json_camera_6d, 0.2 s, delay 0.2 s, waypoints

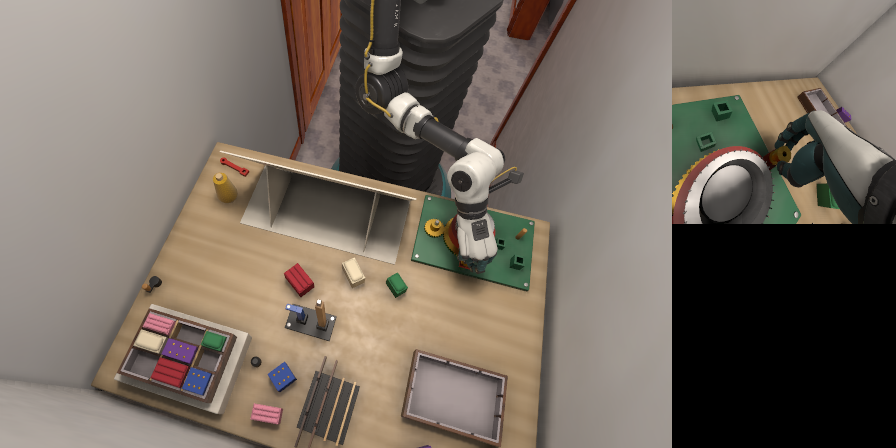R 316 73 930, 2 44 90, 29 86 -42, 15, tips 7 32 123, 24 58 124, 4 65 125, -10 42 56, -22 42 51. Base. Camera 953, -1 -44 -90
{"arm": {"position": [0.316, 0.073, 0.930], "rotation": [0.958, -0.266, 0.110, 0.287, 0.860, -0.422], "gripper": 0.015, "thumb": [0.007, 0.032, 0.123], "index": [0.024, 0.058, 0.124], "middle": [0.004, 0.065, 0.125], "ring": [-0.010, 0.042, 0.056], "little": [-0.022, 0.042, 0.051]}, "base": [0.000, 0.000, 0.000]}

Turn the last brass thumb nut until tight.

{"arm": {"position": [0.313, 0.074, 0.928], "rotation": [0.999, -0.051, 0.018, 0.053, 0.897, -0.440], "gripper": 0.000, "thumb": [0.029, 0.074, 0.098], "index": [0.020, 0.040, 0.116], "middle": [0.004, 0.037, 0.110], "ring": [-0.010, 0.042, 0.057], "little": [-0.021, 0.041, 0.052]}, "base": [0.000, 0.000, 0.000]}
